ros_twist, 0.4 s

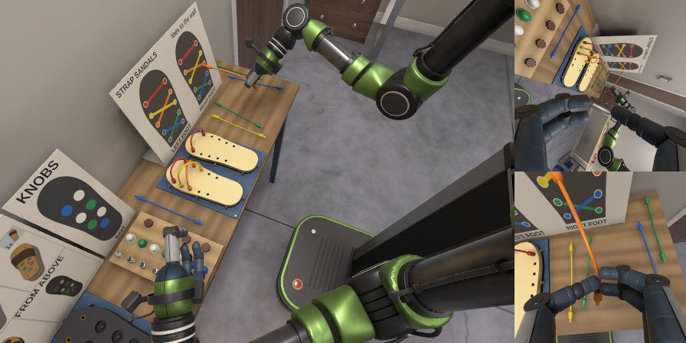R 570 -285 949, 49 3 -87, -5 -100 -6, 0, tips 0 -9 130, 12 6 132, -12 6 131. L 463 274 1084, 37 -81 -45, 33 -34 88, 26, tips 0 22 129, 12 -21 131, -12 -21 130. Base. Camera 304 363 1586, 16 -46 -87, -93 -37 3

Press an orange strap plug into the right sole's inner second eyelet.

right_twist: {linear: {x: 0.129, y: 0.167, z: 0.121}, angular: {x: -0.05, y: -0.76, z: 0.37}}
right_gripper: {position: 0.000}
right_thumb: {thumb_x: 0.000, thumb_y: 0.000, thumb_z: 0.000}
right_index: {index_x: 0.000, index_y: 0.000, index_z: 0.000}
right_middle: {middle_x: 0.000, middle_y: 0.000, middle_z: 0.000}
left_twist: {linear: {x: 0.000, y: 0.000, z: 0.000}, angular: {x: 0.00, y: 0.00, z: 0.00}}
left_gripper: {position: 0.026}
left_thumb: {thumb_x: 0.000, thumb_y: 0.000, thumb_z: 0.000}
left_index: {index_x: 0.000, index_y: 0.000, index_z: 0.000}
left_middle: {middle_x: 0.000, middle_y: 0.000, middle_z: 0.000}
cmd_vel: {linear: {x: 0.000, y: 0.000}, angular: {z: 0.000}}
